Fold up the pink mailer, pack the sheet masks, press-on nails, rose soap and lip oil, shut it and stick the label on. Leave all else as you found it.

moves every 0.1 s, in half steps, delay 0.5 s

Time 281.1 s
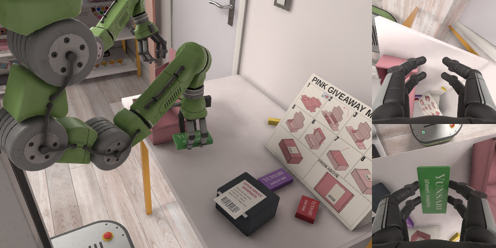C536 R501652439501600500472500596052t519466646i518534646m482534646r482466646e450618387 L469640555535592484566488574031t518524646i518477647m482476646r482524646e414609500

R463496597503492501500
R476498599503492501500
R486496593503492501500
R493494558
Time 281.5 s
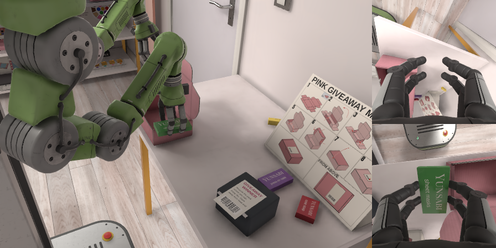C536 R486652456501600499466501594052t519466646i518534646m482534646r482466646e450617394 L469641555535593485566488574031t518524646i518477647m482476646r482524646e415609500

hold
hold
hold
R502524499503498501500
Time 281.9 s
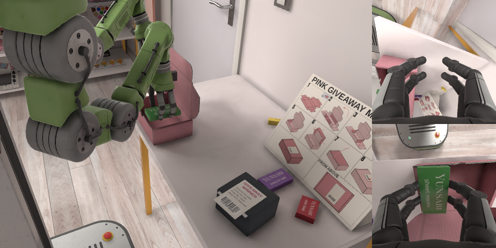C536 R479652477500600498460502592052t519466646i518534646m482534646r482466646e453616410 L469640555535593485566487574031t518524646i518477647m482476646r482524646e415609500

R504550502e501526497
R507558503
R505556501
R503550498
